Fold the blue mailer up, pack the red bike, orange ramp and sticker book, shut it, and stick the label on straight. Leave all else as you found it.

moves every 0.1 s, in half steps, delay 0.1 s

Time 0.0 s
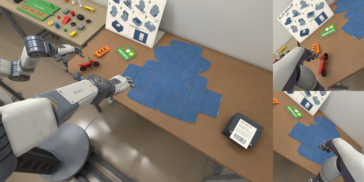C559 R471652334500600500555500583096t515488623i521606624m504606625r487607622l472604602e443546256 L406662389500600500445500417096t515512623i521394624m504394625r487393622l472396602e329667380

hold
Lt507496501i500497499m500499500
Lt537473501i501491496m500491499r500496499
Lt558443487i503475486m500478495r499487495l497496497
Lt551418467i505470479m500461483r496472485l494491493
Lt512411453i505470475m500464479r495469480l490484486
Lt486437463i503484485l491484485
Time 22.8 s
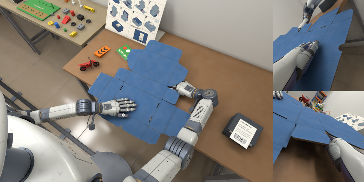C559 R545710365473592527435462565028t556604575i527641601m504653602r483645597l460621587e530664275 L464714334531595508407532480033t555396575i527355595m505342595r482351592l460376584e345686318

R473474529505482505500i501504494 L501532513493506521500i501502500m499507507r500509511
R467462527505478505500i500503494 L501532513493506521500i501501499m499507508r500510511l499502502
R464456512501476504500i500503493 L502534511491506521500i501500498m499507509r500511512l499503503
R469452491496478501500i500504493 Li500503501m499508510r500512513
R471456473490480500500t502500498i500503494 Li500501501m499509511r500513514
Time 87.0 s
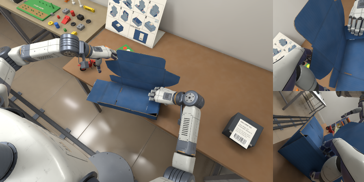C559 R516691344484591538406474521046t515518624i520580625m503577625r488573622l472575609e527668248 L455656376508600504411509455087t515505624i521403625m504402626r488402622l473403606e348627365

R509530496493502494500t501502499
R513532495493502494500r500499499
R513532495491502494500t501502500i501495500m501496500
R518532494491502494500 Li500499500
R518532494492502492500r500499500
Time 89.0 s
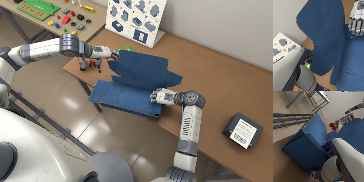C559 R520694343490594533405481524045t515520623i521581625m504579625r487575621l472575609e529667248 L455656376508600504411509455087t515505624i521402625m504402626r488402622l473403606e348627365

Rt500503500i500493500m500495499r500499500
R509522496495500497500m500494499
Rt501502500
hold
R509520496
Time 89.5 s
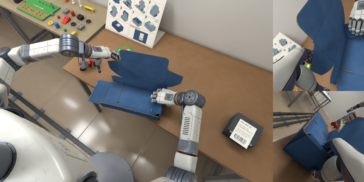C559 R520694342491594532405483524043t515522623i520582625m503579625r487575621l472575609e529666248 L455656375508600504411509455087t515505624i521402625m504402626r488402622l473403606e348628365

hold
hold
R509518496
R509516496
R509514498t501504500m501495500
R507512497
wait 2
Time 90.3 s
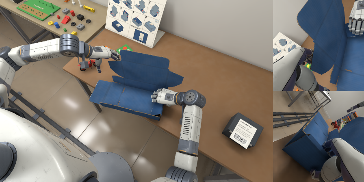C559 R521694342492595531405483525043t515522624i520581625m504579625r487575621l472575609e529666248 L455656376508600504411509455087t515505624i521402625m504402626r488402622l473403606e348628365

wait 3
R507512497
R507510497
R507508497
R505506497
Rt500505499r500499500
Rt500507498i500493499r500498500
Rt501509498
Rt501510498i500493499m500495499
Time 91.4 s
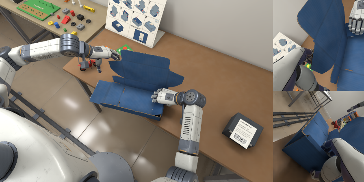C559 R521694342492595531404484525043t515521624i520580625m504577625r487574622l472575609e530666248 L455656376508600504411509455087t515505624i521402625m504402626r488402622l473403606e348628365

Rt501511498i500492500r500498500
Rt501512498
Rt501513497i500491499m500495499
Rt501517496i500488498m500492499r501497499l500497500
Rt501518496i500487498m500491499
R502508498t502519496
R502512498t502520495i500487499r500498500
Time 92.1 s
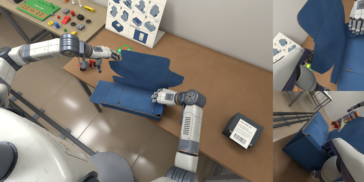C559 R521694342492595531404484525040t515522624i520578625m503576625r488573621l472573609e530666248 L455656376508600504411509455087t515505624i521402625m504402626r488402622l473403606e348628365

R502516498 L493500511
R502518498t502522494i500486498m501491498 L483500531500502500500
R502520498 L464504549500510502500
Rt503523493i500484497m501490498r500497499 L444506557500520502500
L431510542498530502500
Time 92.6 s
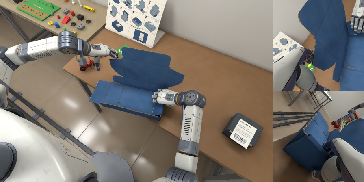C559 R521694342492595531404484525039t515523623i520578625m503576625r488572622l472572609e529666248 L452656380507600504410508457087t515505624i521402625m504402626r488402622l473403606e345626364

Rt503525492i500484497r500496499 L429512515498536502500
L440514474499538504500
Rt503527492i500483497m501489498r500497500 L452518434499536506500
Rt504528491i500482497 L468522405499534506500
L487526393499532506500
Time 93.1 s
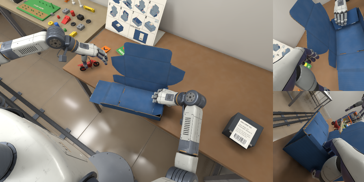C559 R521694342492595531404484525038t515524623i520578625m503576625r487572621l472572609e529666248 L436659379506600502402506483087t515505624i521402625m504402626r488402622l473403606e331618356

Rt504530489i500481496m501488497r500496499 L516524395499528504500
L546522404499524504500
Rt504532489i500480496m501487497r501495499 L566520408499520504500
L575520412499518504500e583556541
Rt504533488i500479496 L577520415499518504500e592556539
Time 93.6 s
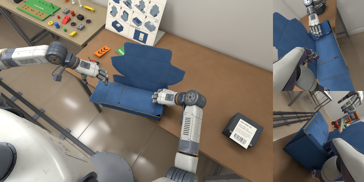C559 R521694342492595532404484525037t515524623i520577625m504576625r487572621l472572609e529666248 L441664354502600501400502506087t515505624i521402625m504402626r488402622l473403606e334623358

Rt505534487 L577520413500518502500
L577518415500518502500
L579518415500516502500
L582520418500512502500
L582520420500510500500
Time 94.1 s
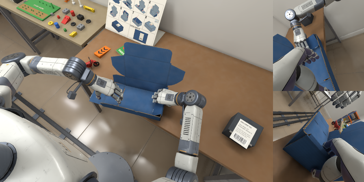C559 R521694342493595531404484525037t515524623i520577625m504576625r488572621l472572609e530666248 L459668333500600500402500521087t515505624i521402625m504402626r488402622l473403606e359637365

L584520421500508500500
L583520423500508500500
L575532433500506500500
L556554451500506498500
L534572475
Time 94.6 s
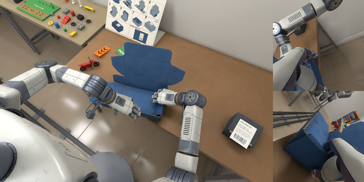C559 R522694342492595531404484525037t515525623i520577625m504576625r488572621l472572609e529666248 L479675313499600501404499528087t515505624i521402625m504402626r488402622l473403606e390650361

R500518500 L515580497
L507564514498500500500
L508540528
L511518533
L512506536
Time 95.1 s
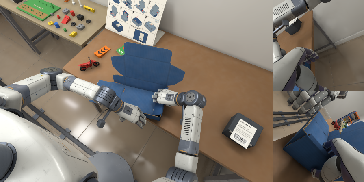C559 R522694342492595531404484525037t515524623i520577625m504576625r488572621l472572609e530666248 L483689313500600500404500529087t515505624i521402625m504402626r488402622l473403606e388654358

L509502531
Ll495497499
Ll494497499
hold
Ll492496499
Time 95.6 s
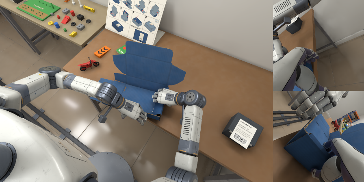C559 R522694342493595532405484525036t515525623i520577625m504575625r488571621l472572609e529666248 L484689317501600500405500530087t515505624i521402625m504402626r488401622l478405606e387653359

Ll491494498
Ll490493497
Ll489494498
Ll488494497
hold
Ll488493497
hold
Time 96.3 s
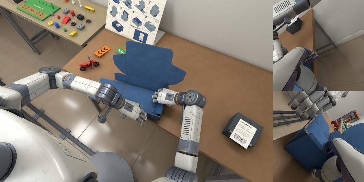C559 R522694343493595532405485526036t515524623i520577625m503575625r488571621l472572609e529666248 L484689316501600501405500531087t515505624i521402625m504402626r488401622l475402606e387653359

Ll488493496
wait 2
R500508498498502502500t502518495i501489498m500493498r500498500 Ll488495497
R504500501499504504500t500499500i500499500m500499500r500499500
R502492500503502505500t500498500i500502500m500502500r500502500l500502500
R496486499505498505500t501497500i500504500m500505500r500505500l500505500 Ll489495496
R492478500507496506500t502490500i500511500m500512500r500513500l500514500 Ll491496497
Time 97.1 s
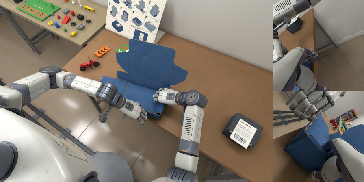C559 R523694343492594532405483528042t513519624i520578625m503575625r488570621l472572609e529666248 L484690318500600501405500530087t515505624i521402625m504402626r488401622l469400605e387653359

R495476503507498506500t501482500i501518500m501515500r500515500l500516500 Ll495497497
R497476503508498508500t501482500i502517499m501510500r500514500 Ll498498498
R502478502508496508500t500492500i502512499l501504499 Ll500498498
R504480501506496508500t500500501l500502499 L501500504500504500500l502499499
R506480499505496505500i500495501m500499500 L501500506500508500500l504500500
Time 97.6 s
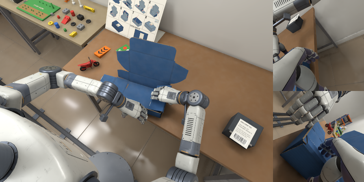C559 R521688344486591538406476524078t515501624i521599625m504590625r488589622l472589609e529666248 L484689318500600500404500529087t515505624i521402625m504402626r488401622l463400605e387653359

R506482499503498505500t500502500i500489501 L500500508l506501500
R506486499503498505500 L501500506l506500500
R504492501i500493500 L503500505l504499499
R502496500i500496500 L503500505l502498499
L503500505
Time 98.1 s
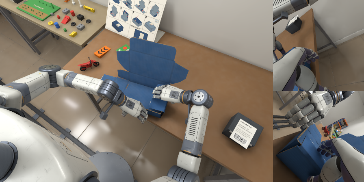C559 R522684344481589541407471521070t515504624i521590625m504589625r488590622l473588610e530665249 L485689320500600500405500533087t515505624i521402625m504402626r488401622l472403606e387652360

hold
hold
Ll499499500
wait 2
Ri499500500
hold
R498500498 Ll499498499
hold
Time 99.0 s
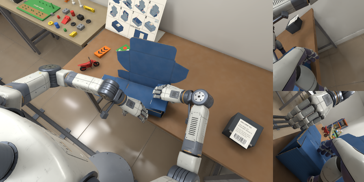C559 R522684344481589541407471521070t515504624i520588625m504589625r488590622l473588610e530665249 L485689320500600500405500533087t515505624i521402625m504402626r488401622l472402606e387652360

Ri501500500
hold
hold
Ri501501500 L495476497t500488500i500513500m500511500r500511500l500510503
L491452494500496500500l500511503
L489440495500482502500t500489500i500512500m500511500r500511500l500512503
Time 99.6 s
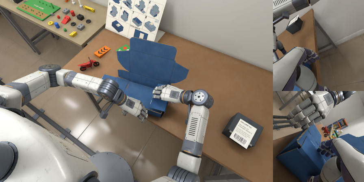C559 R522684343481589541407471521070t515504624i521589625m504589625r488590622l473588610e530665248 L485687320500600500405500532075t515499625i521409626m504408626r488407622l473408608e387651360

L488448499499468504500t500490500i500512500m500512500r500511500l500509500
L489456504499460506500t500489500i500512500m500512500r500512500e509492506
L490466506497458505500t500490500i500511500m500512500r500512500l499503498
L493474511497456505500t500490500i500505500m500506500r500505500l499505499
Ri499500500 L497482514499458506500t500497500i500503500m500504500r500505500l499503500
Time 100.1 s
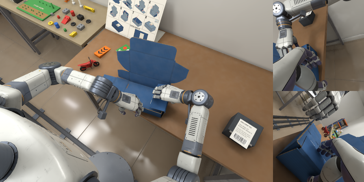C559 R522684343481589541407471521070t515504624i521589625m504589625r488590622l473588610e530665248 L482675320497600498400497505041t515483625i521427625m504426626r488425622l473421609e389649362

L498490516499458506500t500497500l500504500
L501496521499458506500i500502500m500502500
L501500521499458506500t501493498i500504499m500503499
L503502523499458506500t500498500i500499500m500500499
L503502521499458506500i500499500
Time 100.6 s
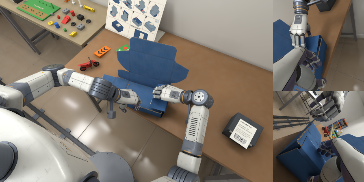C559 R522684343481589541407471521070t515504624i521590625m504589625r488590622l473588610e530665248 L481674325494600495405492469031t515476624i521431625m504430625r488428622l473426609e393651360

L503502523499458506500
L501500523499458506500
Ri501499500 L501500523499458506500m500500501
L503500523499458506500
L503502521499458506500
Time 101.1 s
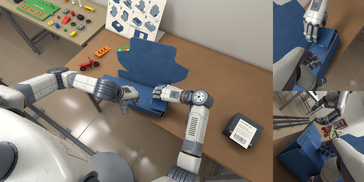C559 R522684343481589541407471521070t515504624i521589625m504589625r488590622l473588610e530665248 L482674330492599490422487438034t515478625i521429625m504428625r488428622l473426609e398653358

L503502521499458506500e525502491
L501504521499458506500e525502491
L501514523497462505500e519506490
L502530519494468507500e509514486
L503546515494480507500e499516487
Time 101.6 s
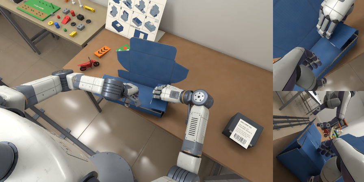C559 R522684343481589541407471521070t515504624i521589625m504589625r488590622l473588610e530665248 L482676335491598485448483416034t515478625i521429625m504428626r488428622l473426609e403654355

L502554509495490505500
L501558504493498503500
L502554502493500503500
Ri499500500 L502536502
hold
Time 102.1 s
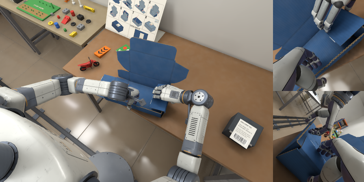C559 R522684343481589541407471521070t515504624i521589625m504589625r488590622l473588610e530665248 L483688337489597479454476414034t515478625i521429625m504428626r488428622l473426609e401659352

hold
hold
L500498502t500494500i500504500m500506500r500505500l500505500
L501500504498500502500
L501500504t500494500i500505500m500506500r500506500l500505500
Ri501500500 L501500504498500502500t500495500i500505500m500506500r500506500l500505500
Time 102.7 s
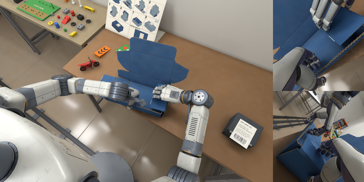C559 R522684343481589541407471521070t515504624i520589625m504589625r488590622l473588610e530665248 L483689337488597478454475414026t515474625i521432625m504433626r488432622l473430609e401659352

L501500504498500502500t500495500i500505500m500506500r500506500l500505500
L501500504t500495500i500505500m500506500r500506500l500505500
L501500504498500502500t500495500i500505500m500506500r500506500l500505500
L501500504t500500499i500505500m500506500r500506500l500505500
Li500505500m500506499r500506500l500506500
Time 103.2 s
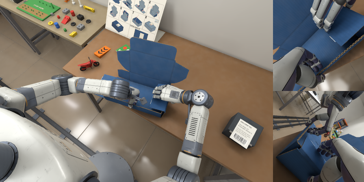C559 R522684343481589541407471521070t515504624i521590625m504589625r488590622l473588610e530665248 L483689338487596477455473415012t515467625i521439625m504441626r488440622l473437609e401659352

Ri500499500 Lt500502500i500505500m500506499r500506500l500506500
Li500505500r500505500l500506500
Li500505500l500505500
Lt500494499i500503499
Lt502479493i499509496m500505498r500504499l500505500
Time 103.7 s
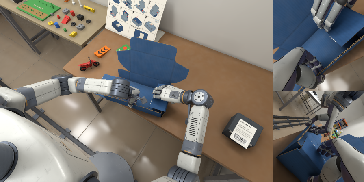C559 R522684343481589541407471521070t515504624i521589625m504589625r488590622l473588610e530665248 L483689338487596476455473415006t515469625i521447626m504449625r488449622l473446610e401659352

Lt504466485i499516492m501509496
Lt505464481i498521489m501511494
Lt504467482m501512493
Lt502466482r500501500l500501500
Li496522489r501505498
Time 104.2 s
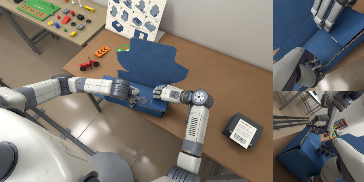C559 R522684343481589541407471521070t515504624i521589625m504589625r488590622l473588610e530665248 L483689338487596477455473415000t517462623i523448625m505450625r488452621l473450610e401659352

L500500500m500513493
hold
R502502502t500506500i500494500m500495500r500495500l500498500
R501504506500502500500l500498500 L498500500500500500500
R500508510498502498500t500506500m500495500r500495500l499499499 L498500498502500498500
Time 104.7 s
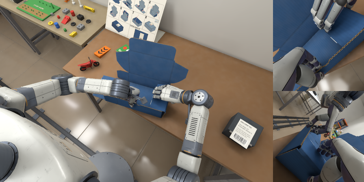C559 R522684343481589541407471521069t515505624i521589625m504588625r488589622l473587610e530665248 L483689338487596477455473415000t516462623i521448625m503451625r488453621l473451610e401659352

R500514510498502498500t499500500i500499500m500495500r500495500l499502499
R502520509498502498500t500499500m500495500r500495500l499503498
R505524507497502497500m500495500r500495500l499506498 L500500500500500500500
R506524508497504497500t500508500i499495500m500498499l499508498
R506522508497504495500t500510500
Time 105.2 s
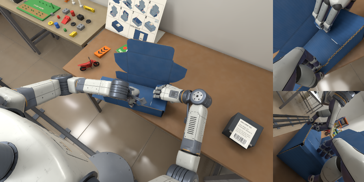C559 R523687345483590540407472523062t515507624i521587625m504581625r488580622l474583611e530666250 L483689338488597478454475415000t516462623i521448625m503451625r488454621l473451610e401659352

R505524505497502497500 Lt502467483i498522488r501504498
R505522503497502497500t500506500i500495500m500497500r500497500
R506520499497502495500t500505500i500494500m500496500r500496500
R507520497495502495500r500496500
R507520497495502495500t500504499i500495500m500496500r500497500
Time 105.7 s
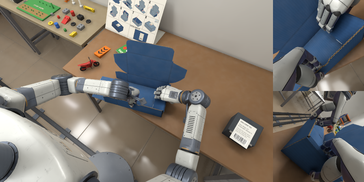C559 R524692346486592537406476525047t515518624i521582625m504578625r488577622l472590609e529666250 L483689338488597478454475415000t516462623i521449625m503451624r488454621l473451610e401659352

R507518497495502497500t500504499i500495500m500496500r500497500
R507516497497502497500t500505499i500495500m500496500r500497500
R507514495497502495500t500506500i500495500m500496500r500497500
R507512495497502495500t501506500i500495500m500496500r500497500
R507510495495500497500t501507499i500495499m500495500r500497500
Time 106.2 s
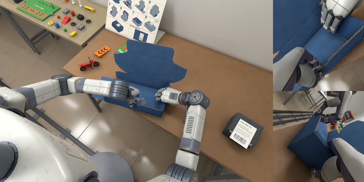C559 R526696345490593534406480528034t515525623i521575625m504574625r488572622l472590609e529666250 L483689338488597478454475415000t516462623i521449625m503451624r488454621l473451610e401659352

R509506496495500497500t501508498i500494499m500494499r500496500
R509506498t500508498i500493499m500494499r500495500
R509506498497502497500t500507498i500494499m500495499
R507504497t500506498i500494499m500495499r500496500 Lm502512492
R507502497498502498500t500506498i500495499m500495499r500497500l500499500
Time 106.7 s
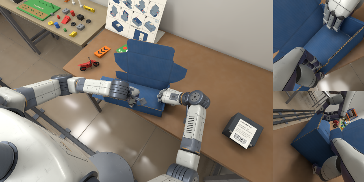C559 R528698345493595531406483529015t516537621i521566624m504566624r488567622l472590609e530665250 L483689338489597478454475415000t516462623i521449625m503451625r488454621l473451610e401659352

R507502497t500506499i500495499m500495500r500497500
R507502497t500505499i500495499
R505500497500500500500t501506498i500495499m500495499r500497500l500498500 Lt500467483m500512493
R502498498t501507498i500494499m500495499r500496499
R502496498500500500500t501508497i500493498m501494498
